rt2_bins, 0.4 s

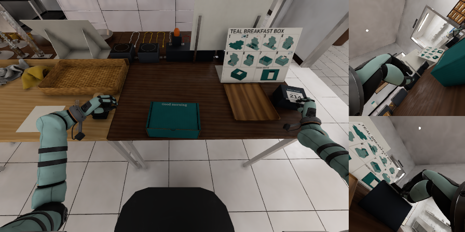R 566 -625 864, 85 -26 -46, 44 -14 89, 0, tips 13 33 103, 17 41 104, 4 42 105. L 487 254 932, 49 -59 -64, -41 49 -77, 5, tips 13 -31 105, 18 -48 105, 3 -48 105. Base. Head 0 47. Camera 139 -1 1351, 57 0 -82, 0 -100 0

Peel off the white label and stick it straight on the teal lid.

0 114 132 163 121 105 128 255 128 128 128 128 128 128 128 128 128 128 128 128 128 128 128 240 128 128 128 128 128 128 128 128 128 128 128 128 128 128
